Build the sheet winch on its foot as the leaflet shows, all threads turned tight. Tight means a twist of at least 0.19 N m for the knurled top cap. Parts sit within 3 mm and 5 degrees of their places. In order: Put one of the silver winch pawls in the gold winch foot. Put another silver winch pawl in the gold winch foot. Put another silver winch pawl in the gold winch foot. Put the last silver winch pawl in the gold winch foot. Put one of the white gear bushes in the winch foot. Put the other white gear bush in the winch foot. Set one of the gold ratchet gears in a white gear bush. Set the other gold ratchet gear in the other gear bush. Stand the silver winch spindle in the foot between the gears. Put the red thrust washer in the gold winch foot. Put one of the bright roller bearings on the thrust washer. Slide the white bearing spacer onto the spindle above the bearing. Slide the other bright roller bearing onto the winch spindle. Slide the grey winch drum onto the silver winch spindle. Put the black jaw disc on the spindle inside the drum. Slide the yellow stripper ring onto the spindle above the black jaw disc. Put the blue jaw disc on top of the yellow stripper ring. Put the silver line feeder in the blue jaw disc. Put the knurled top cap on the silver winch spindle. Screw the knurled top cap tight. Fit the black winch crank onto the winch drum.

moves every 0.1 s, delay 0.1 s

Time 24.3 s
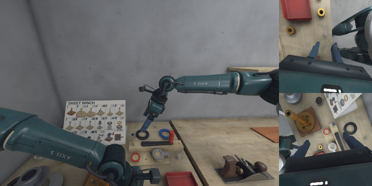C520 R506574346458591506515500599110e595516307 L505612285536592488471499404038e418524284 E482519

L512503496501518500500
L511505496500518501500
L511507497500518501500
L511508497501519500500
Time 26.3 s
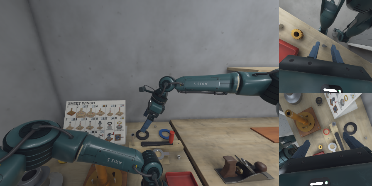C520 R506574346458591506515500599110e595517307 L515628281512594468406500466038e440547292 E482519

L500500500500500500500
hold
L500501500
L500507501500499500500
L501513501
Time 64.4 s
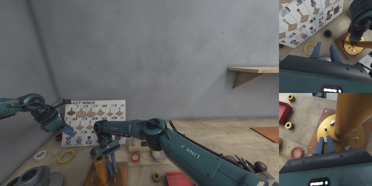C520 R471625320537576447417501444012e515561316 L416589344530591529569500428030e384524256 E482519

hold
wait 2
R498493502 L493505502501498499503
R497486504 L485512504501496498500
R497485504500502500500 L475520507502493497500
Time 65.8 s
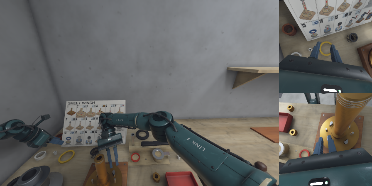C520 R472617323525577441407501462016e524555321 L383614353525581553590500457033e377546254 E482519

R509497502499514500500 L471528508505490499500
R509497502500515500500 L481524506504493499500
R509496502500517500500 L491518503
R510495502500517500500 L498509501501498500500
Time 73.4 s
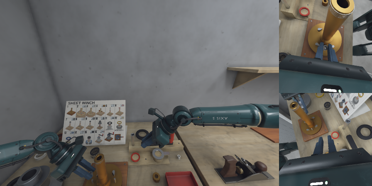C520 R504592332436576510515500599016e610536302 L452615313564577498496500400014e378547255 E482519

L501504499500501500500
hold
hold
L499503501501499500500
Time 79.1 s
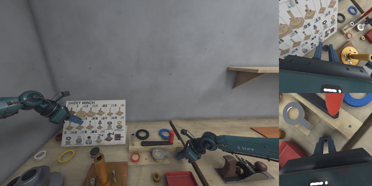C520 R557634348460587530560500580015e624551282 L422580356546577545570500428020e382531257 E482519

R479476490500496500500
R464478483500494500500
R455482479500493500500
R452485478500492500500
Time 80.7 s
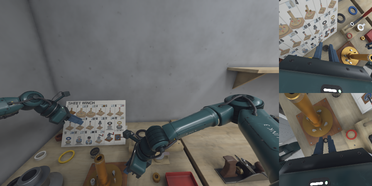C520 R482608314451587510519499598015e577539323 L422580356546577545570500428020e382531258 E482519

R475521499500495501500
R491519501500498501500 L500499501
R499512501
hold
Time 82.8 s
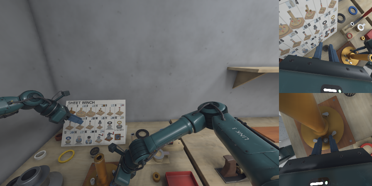C520 R472624313450586506513500599021e569549326 L422579356546577545570500428020e383530258 E482519

hold
hold
R502493500e503490500 L509504500500501500510
R506484500 L520508500500502501521
R516477500 L532513499499504501500
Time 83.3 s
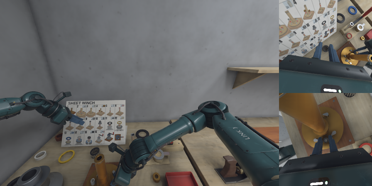C520 R473622314450586506513500599021e569549326 L425582356546577544569500427026e383531258 E482519

R526473501 L540517498498505501521
R535473504 L546518498499506502500
R542476505 L547518498499506502500
R546477506500500500500 L548519496499507502500
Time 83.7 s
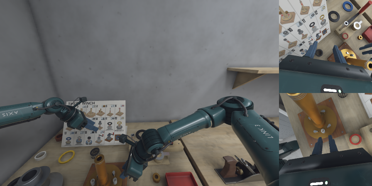C520 R485611315450586507513500599021e582542322 L442589355548579539563500422052e387531264 E482519

R547478506 L548520495499507502500
R546478506 L548520493498507502500
R546478506500501500500 L548519492498507502500
R547478507 L547519491499508502500e525502518
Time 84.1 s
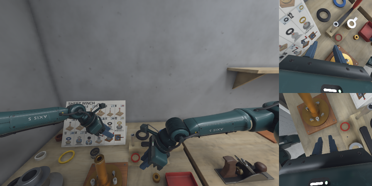C520 R508600318450586507514500599021e610541303 L466598352549581531553500415052e399533275 E482519

R547478507e537510454 L546520489499508502500e527501517
R547478507 L546519487499507502500
R546479507 L545519484499507502500
R545480507 L544520480499508502500
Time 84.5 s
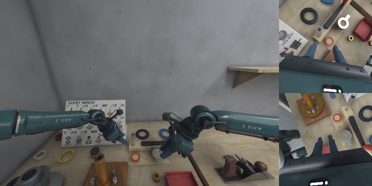C520 R526591321450586508515500599021e621544288 L484604348550583525544500410052e408532281 E482519

R541481506 L543520478499507502500
R531486505 L541519476499507502500
R521491504 L540519473499507502500
R511495502 L539519472500507502500
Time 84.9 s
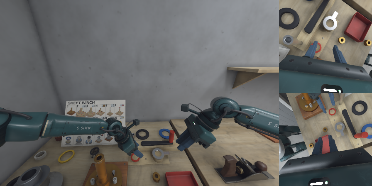C520 R542584323450586507515500599021e627551274 L502613338550585518534500406052e419533287 E482519

L538519472500506502500
L536520473499506502500
L531521477499505501500
L520520486500503501500
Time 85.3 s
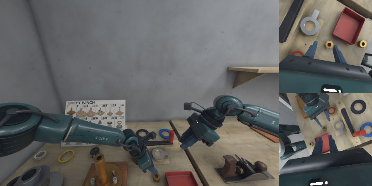C520 R543583323450586507515500599021e628551272 L520623325549586512524500403052e436535291 E482519

L511516492500502501500
L504509497
hold
hold
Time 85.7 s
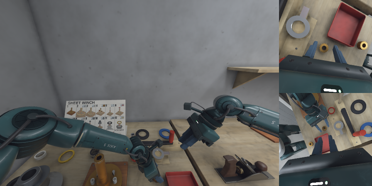C520 R543583323450586507515500599021e628551272 L523627323548587511522500402052e440537291 E482519

hold
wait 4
L498505501500498500500
L497510501500495500500
L498511500500495500500e504500500
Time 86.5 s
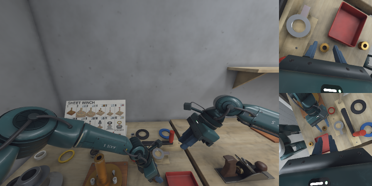C520 R543583323450586507515500599021e628551272 L522629323548587512526500403052e441537291 E482519

L499509501501497500500e502504501
L499506500
hold
hold
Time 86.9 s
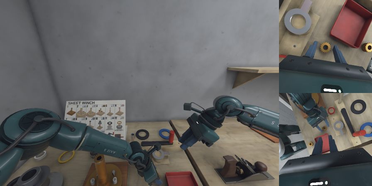C520 R543583323450586507515500599021e628551272 L522632323548587514528500404052e441538292 E482519

L500500500500500500460
L500500500500500500460
L500500500500500500460
L500500500500500500462
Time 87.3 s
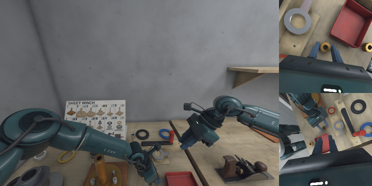C520 R543583323450586507515500599021e628551272 L522632323548587514528500404034e441538292 E482519

hold
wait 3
L499491501e493498499
L495481504e484500499
L482479513500502500500e471506498
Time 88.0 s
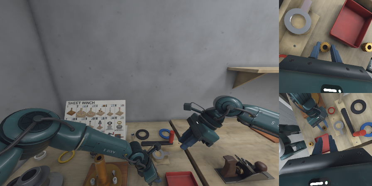C520 R543583323450586507515500599021e628551272 L522631323548587514528500404034e440538292 E482519

L469483521499503499500e463510496
L460487528499504499500
L459491528500504500500
L458492528500504500500
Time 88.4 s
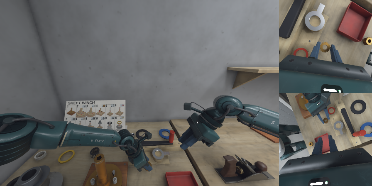C520 R543583323450586507515500599021e628551272 L508623333548587512524500403034e423543289 E482519

L457492528500505500500
L455492524500505499500
L453491519501505499500
L450490510501505500500
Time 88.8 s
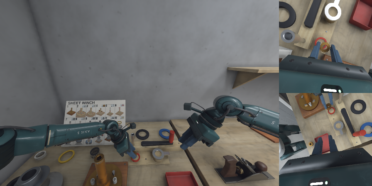C520 R543583323450586507515500599021e628551272 L491620343549587509518499402034e415548287 E482519

L451491500500504500500
L451491490500504500500
L453491481500505500500e466491477
L456491473500505500500
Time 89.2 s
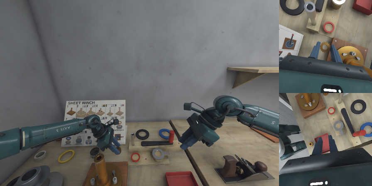C520 R543583323450586507515500599021e628551272 L469616344550587506512500401034e402548280 E482519

L460492467500505501500
L463493463500505501500
L465493461499505500500
L469492458499504500500
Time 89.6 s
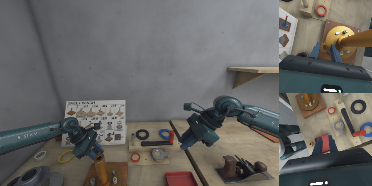C520 R543583323450586507515500599021e628551272 L451613330549587503504501400034e387545266 E482519

L479493458499504500500
L505498470499504500500
L528504485500504500500e504496506
L528511495
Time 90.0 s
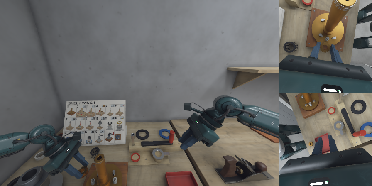C520 R543583323450586507515500599021e628552273 L446611314550587499498500400034e379543255 E482519

L514514499500501500500
L504509499
L500503500500500500500
L500500500
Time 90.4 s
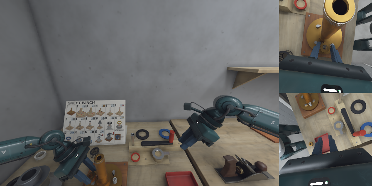C520 R543583323450586507515500599021e628551272 L451615312550587498496501400034e380544257 E482519

hold
L500500500
L500504501
L500508501500500501500
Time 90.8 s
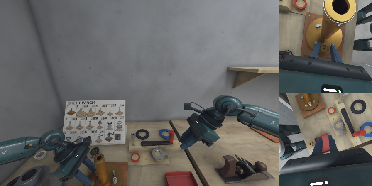C520 R543583323450586507515500599021e628551272 L451615312550587498496501400034e380544257 E482519

L500508501
L500506501
L500507500
L500509500
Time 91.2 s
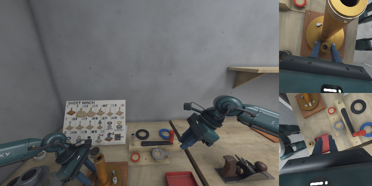C520 R543583323450586507515500599021e628551272 L451618313549587498496500400034e380545258 E482519

L500510500
L500509500
L500505500
hold
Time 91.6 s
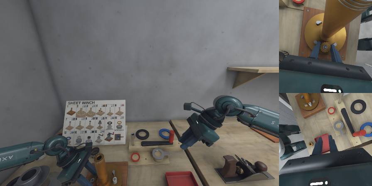C520 R543583323450586507515500599021e628551272 L451622313549587498496500400034e381547259 E482519

hold
L500501500500500500512
hold
hold
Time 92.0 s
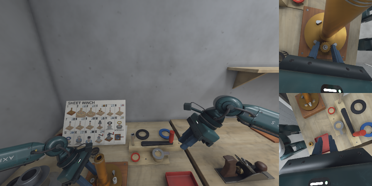C520 R543583323450586507515500599021e628551272 L451622313549587498496500400043e381547259 E482519

hold
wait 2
R499505496501497501510 L498492500
R498511490501494502521 L495484501500499500500
R498517484500490504500 L489476506500494500500
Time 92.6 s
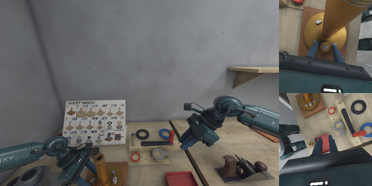C520 R543584322450586507513500599025e628552272 L451621313549587498496500400046e380547258 E482519

R497521481500486505518 L483472513500489500500
R497522480500484505500 L478473519500486500500
R497522479500484505500 L476477523500483500500e496487491
R497521479500484505500 L476480524500482500500e498488494
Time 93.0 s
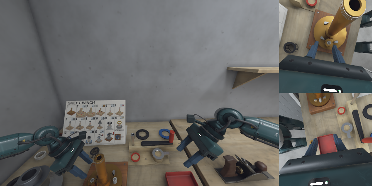C520 R542594314443582495491500600052e629555266 L443609319548587507514501401046e378541253 E482519

R497520480499484505500 L476480524500482500500e499491496
R497520480498483505500 L476481524500482500500e499492496
R498519481499483505500 L476481523500483500500e500491497
R498520481498483505500 L475481524500482500500e501491499
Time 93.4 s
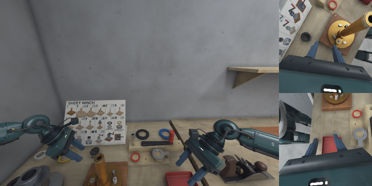C520 R541601306440578481470500595052e629555266 L434601328546587518537500407046e377538252 E482519

R499520481498484504500 L476481524500482500500e502490500
R499520480498484504500 L475481524500483500500
R499520480497484504500 L476481523500485500500
R499522480497483504500 L480484519500488500500
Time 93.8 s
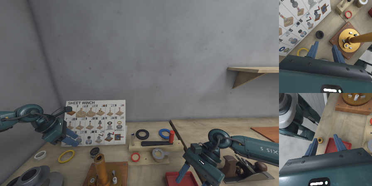C520 R540610297442573464447500585052e629553270 L423593339539587529560500420046e378534252 E482519

R499523480497483504500 L487489513500492500500
R500523481497485503500 L493495507
R500523484497486503500e490501524 Le500500501
R500520490498490502500
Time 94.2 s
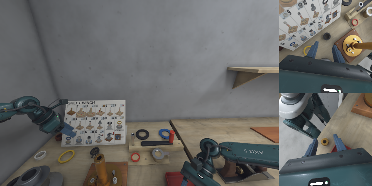C520 R540620288449567446428500569052e625551280 L416588345536587534569500428046e379532253 E482519

R500516494498494501500
R501508498499497500500
R501502499500499500500
hold
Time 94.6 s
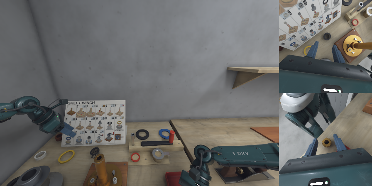C520 R540627285454564439420500561052e622553287 L416588345535587534569500428046e379533253 E482519

hold
R499503500500503500500
R499506499500507500500
R499508499500509500500
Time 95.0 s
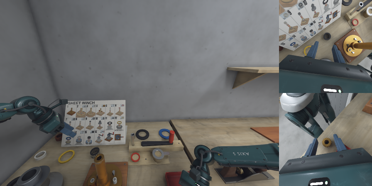C520 R540627285453564440421500562052e622553286 L416588345535587534569500428046e379533253 E482519

R499508499500510500500
R500508500500508500500
R500507501500505500500
R500505501
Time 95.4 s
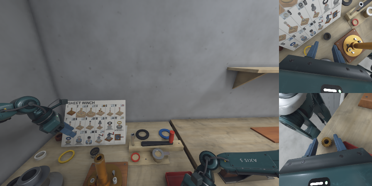C520 R539631285445564447430500572052e624553282 L416588345535587534569500428046e379533253 E482519

R500502500
hold
R500500500500500500460
R500500500500500500460
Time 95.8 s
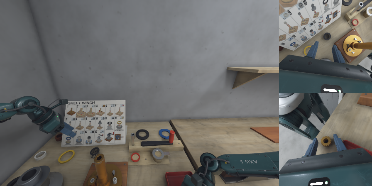C520 R539632285444564448432500573052e624553282 L416588345535587534569500428046e379533253 E482519

R500500500500500500460
R500500500500500500460
hold
hold
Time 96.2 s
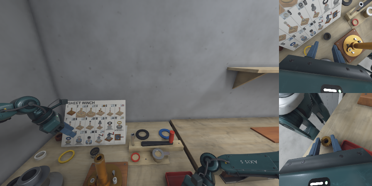C520 R539632285444564448432500573035e624553282 L416588345535587534569500428046e379533253 E482519

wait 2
R498490501500501500500
R493480503
R478477509500503500500
R462479515500505500500
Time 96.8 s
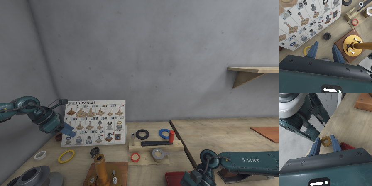C520 R537627286443565449433500574035e625553281 L416588345535587534569500428046e379533253 E482519

R453483519500507500500
R450486521500508500500
R450487522500508501500
R449487522500509501500
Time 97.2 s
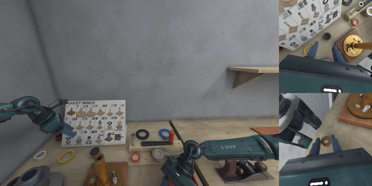C520 R516620294439565455441500580035e617553294 L416588345535587534569500428046e379533253 E482519

R450488522500509500500
R449488522500509500500
R449487522500509501500
R450488523500508501500
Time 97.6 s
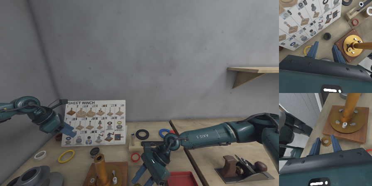C520 R494614303434565463451500587035e603552310 L416588345535587534569500428046e379533253 E482519

R451490522500507500500
R456495520501507500500
R469503514501505500500
R485511508500503500500
